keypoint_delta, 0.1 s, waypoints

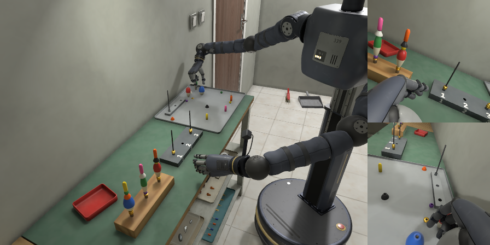R 65 682 1501, 24 93 -29, -73 -3 -68, 29, tips 15 16 124, 15 78 126, 6 43 75, -10 40 66, -21 39 60. L 72 644 763, -9 54 84, 100 4 8, 96, tips 15 12 123, 21 -106 124, 4 -106 125, -12 -107 122, -28 -104 102. Base. Camera 755, -3 54 84, 100 5 0

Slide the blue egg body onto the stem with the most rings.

R506527491497500498504501504t500500500i500501500m500500499r500500499l499501499 L500500500 B500500500
